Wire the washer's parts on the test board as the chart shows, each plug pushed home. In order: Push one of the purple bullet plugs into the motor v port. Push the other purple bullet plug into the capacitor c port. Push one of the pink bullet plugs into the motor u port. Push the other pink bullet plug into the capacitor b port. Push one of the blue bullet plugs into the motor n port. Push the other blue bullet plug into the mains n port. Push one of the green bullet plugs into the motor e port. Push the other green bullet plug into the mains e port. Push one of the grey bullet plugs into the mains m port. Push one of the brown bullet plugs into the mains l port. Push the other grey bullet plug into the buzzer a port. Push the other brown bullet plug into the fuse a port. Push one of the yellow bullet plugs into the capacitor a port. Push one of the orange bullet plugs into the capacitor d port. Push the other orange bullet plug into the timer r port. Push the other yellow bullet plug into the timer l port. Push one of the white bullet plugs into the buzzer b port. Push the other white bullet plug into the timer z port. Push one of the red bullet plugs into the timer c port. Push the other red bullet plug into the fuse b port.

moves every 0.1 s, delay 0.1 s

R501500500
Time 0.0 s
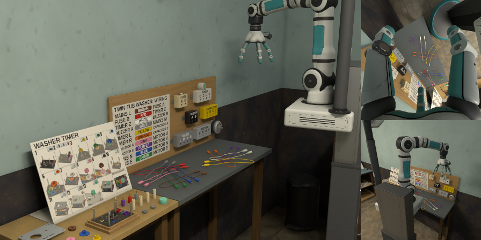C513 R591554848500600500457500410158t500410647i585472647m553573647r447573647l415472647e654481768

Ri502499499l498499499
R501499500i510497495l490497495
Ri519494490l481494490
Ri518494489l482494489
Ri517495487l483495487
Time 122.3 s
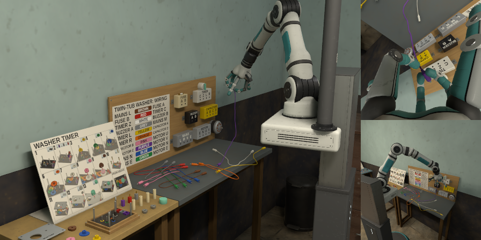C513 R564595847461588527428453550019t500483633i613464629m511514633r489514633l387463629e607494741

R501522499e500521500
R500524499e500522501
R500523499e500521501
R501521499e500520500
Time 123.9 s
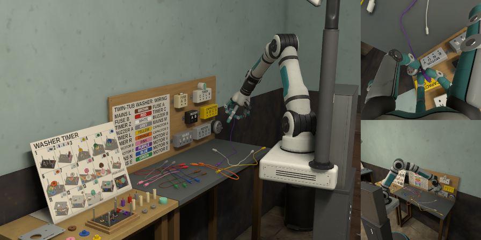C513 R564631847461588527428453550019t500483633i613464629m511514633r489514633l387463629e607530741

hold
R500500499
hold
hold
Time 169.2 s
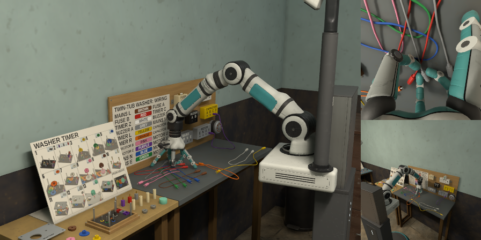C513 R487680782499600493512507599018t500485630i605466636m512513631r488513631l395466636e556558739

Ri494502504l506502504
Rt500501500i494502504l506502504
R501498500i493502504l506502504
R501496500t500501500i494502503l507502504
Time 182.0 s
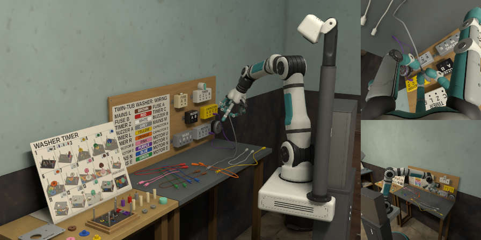C513 R554627830460587527428451550019t500483633i609465633m511514633r489514633l387463629e609551719

R463530500502500503500i504498496
R459532502502500503500
R457530504502500503500t500501500
R458527506502500503500
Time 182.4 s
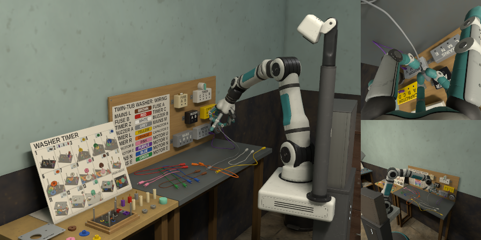C513 R537640831457585530430448549019t500483633i611464631m511514633r489514633l387463629e603554726

R460523508502500503500
R466516510
R473508511m477499489
R481502510501500501500r523497487
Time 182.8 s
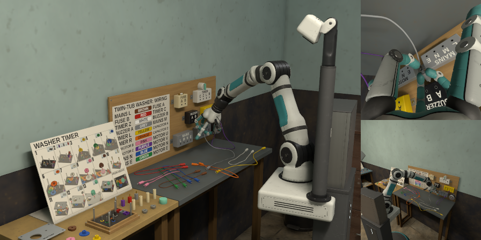C513 R522649834455584531431445548019t500483633i611464630m511514633r489514633l387463629e596558732

R488500508
R492499505
R494498504m477498488
hold
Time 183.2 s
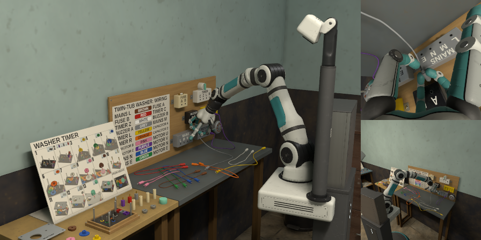C513 R515650838455583532432445547019t500483633i611464630m511514633r489514633l387463629e592561737

R499497500
R501495499
R503493499501500501500
R504492499501500502500m477498487
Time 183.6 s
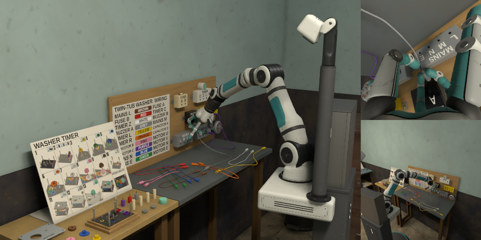C513 R514649839454583532432444547019t500483633i611464630m511514633r489514633l387463629e592561737

R503491499501500502500r523496486
R503490500
R503490500502500502500t500499500
R504491498
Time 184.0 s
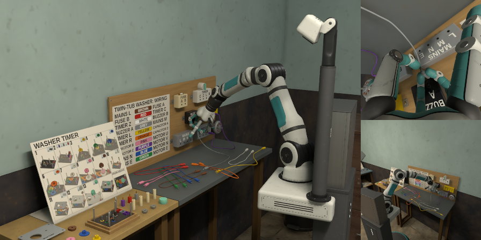C513 R515646839453582533433443547018t500484632i611464630m511514633r490514633l387463629e594560735

R507494495t500498501
R510500489500500500500t500498502r523496485
R511507483499500499500
R505518480497500497500
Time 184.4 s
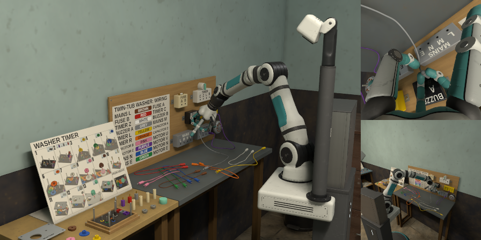C513 R518645836452581533433442546019t500482633i612464630m511514633r490514633l387463629e596558732

R499524479497500496500m476498487
R493528479497500495500r523496485
R490528481497500495500m476498486
R488528484497500496500
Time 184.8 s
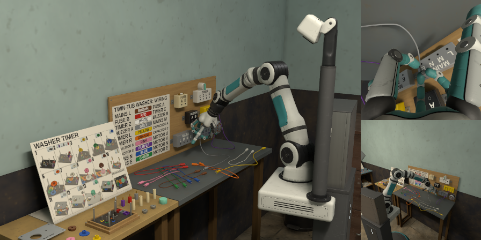C513 R518655828457585530430447548019t500482633i612464630m511514633r490514633l387463629e594558731

R487525487497500496500
R486520491497500497500t500501500r523496484
R486514496498500498500
R492508498
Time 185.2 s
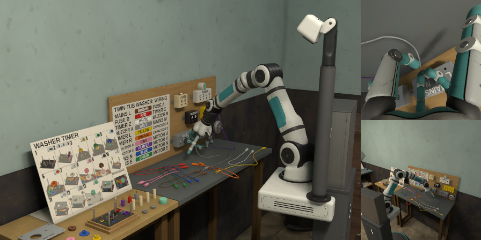C513 R512666822462589527427454551019t500482633i612464630m511514633r490514633l387463629e589561734

hold
hold
hold
hold
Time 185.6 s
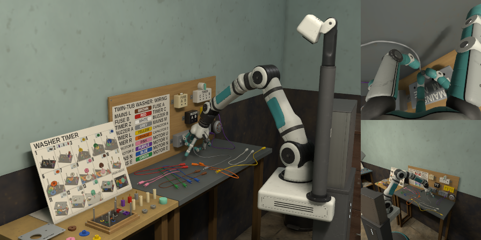C513 R510668822463589526427455551019t500483633i612464630m510514633r489514633l387463629e587562735

R497497502500499500500
R493496505500498500500
R492497505
R494498504
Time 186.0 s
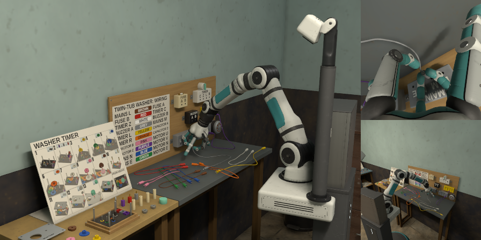C513 R508667823462589525426455550019t500483633i612464630m510514633r489514633l387463629e586563736

R496498503502500503500
R496496503505500507500t500501499
R497496503506500509500r521500488
R497497503507501510500t500499500
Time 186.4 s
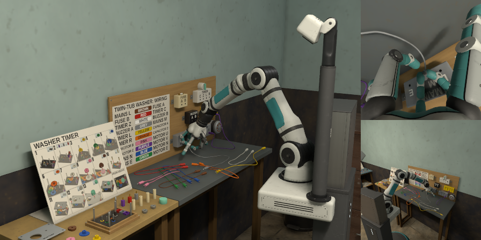C513 R505667825458587528428450548015t500483633i612464630m508518633r493508627l387463629e586563736

Rt500499500m479494485r518506492
Rm481493485
Rm488494488r493507511
Rm489495489r489505513
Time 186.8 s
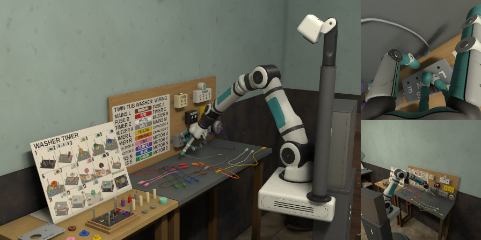C513 R504666825451581533433441545013t500483632i612464630m499517630r508506615l387463629e587562735

Rm491495489r488506513
R501499501m494495490
Rm496495490r490506511
Rm498495491r491507511
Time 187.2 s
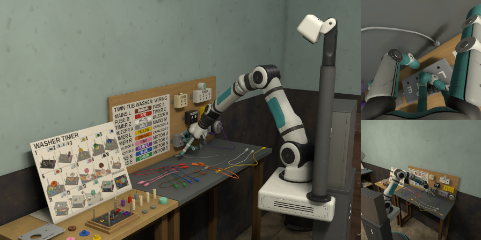C513 R504666825451581533433441545010t500483632i612464630m497517631r501505617l387463629e587562735

Rm499495491r492507510
R501499501m500495493r495507508
R501499502501500502500m500495495r497507506
R500499502503500505500m501496496r498505504
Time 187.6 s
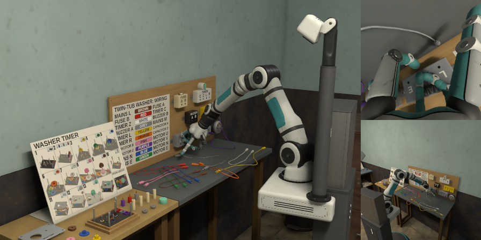C513 R504666826451580534434440545013t500483632i612464630m500515627r491507626l387463629e587562735

R498499502505500508500m503497499r499504503
R497499501506500508500m505499502r499503503
R497500502505501507500m505501504r500503503
R498500502503501505500m505501506r501503503
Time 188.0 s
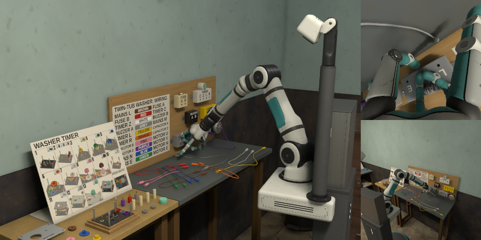C513 R503666827444573538440432541014t500483632i612464630m504512626r489510628l387463629e588562735

R498500502m506502506r501504504
R497501502r500504504
Rm504504505r500505505
R496503501m504505505r500507505
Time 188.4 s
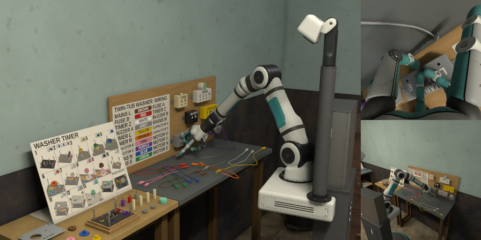C513 R503666828441569541443428540013t500483632i612464630m509510630r491510630l387463629e588562736

Rm504506505r499507505
Rm503507505r499508505
R496503501m503507504r499508504
Rm503508504r498509504
